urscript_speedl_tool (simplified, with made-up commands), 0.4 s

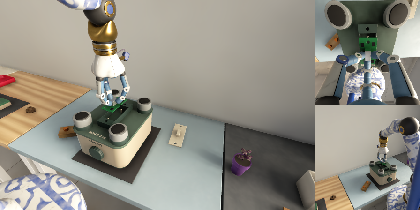R -132 283 431, 0 100 0, 58 0 -81, 14, tips 0 -14 146, 14 9 146, -13 8 146. Base. Camera 495, 3 57 82, 100 -5 0

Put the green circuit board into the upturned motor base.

speedl(in_tool([0.004, -0.002, 0.053, 0.00, 0.00, -0.02]), a=5)
rq_move(255)
set_thumb([0.000, 0.000, 0.000])
set_index([0.000, 0.000, 0.000])
set_middle([0.000, 0.000, 0.000])
set_base([0.000, 0.000, 0.000])
